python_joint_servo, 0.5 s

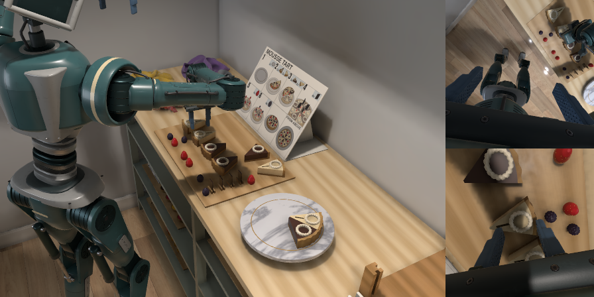R joints 77 50 -92 100 -100 80 5, 458 -241 86, -1 -1 -100, -71 70 0, 50. L joints 150 5 -109 75 -30 98 -117, 352 -18 520, 0 0 -100, 0 -100 0, 110. Torso joints 487. Base. Camera -751 -914 928, 74 36 -57, 43 -90 0
right.servo_j([1.343, 0.877, -1.611, 1.742, -1.751, 1.395, 0.092])
right.gripper.move(0.050)
left.servo_j([2.625, 0.095, -1.911, 1.310, -0.521, 1.711, -2.042])
left.gripper.move(0.110)
torso.move(0.487)
base.move(0.000, 0.000, 0.000)

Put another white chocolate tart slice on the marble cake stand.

right.servo_j([1.302, 0.849, -1.627, 1.705, -1.784, 1.351, 0.074])
